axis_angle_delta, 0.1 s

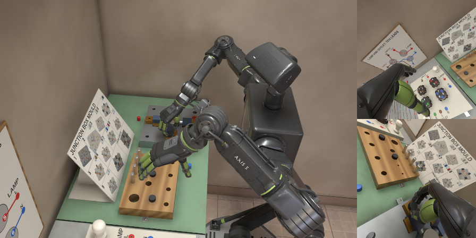R 405 -199 94, 0 -1 -100, 83 56 -1, 20, tips 14 30 124, 24 65 125, 6 64 124, -10 40 64, -21 39 57. L 352 389 471, 0 0 -100, -100 0 0, 96, tips 15 12 123, 21 -106 124, 4 -106 125, -13 -107 122, -28 -104 102. Base. Camera 278 1019 1173, 6 -77 -63, -99 -10 3

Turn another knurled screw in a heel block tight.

right position: -0.1 0.1 -0.1; rotation: 0.00 0.00 -1.00 18.5; gripper: 0.0; thumb: 0.4 2.6 -1.0; index: -0.2 -1.3 -0.4; middle: -0.1 -1.1 -0.5; ring: 0.0 0.0 -0.3; little: 0.0 -0.1 -0.1
left position: -0.1 0.0 0.0
base: 0.0 0.0 0.0
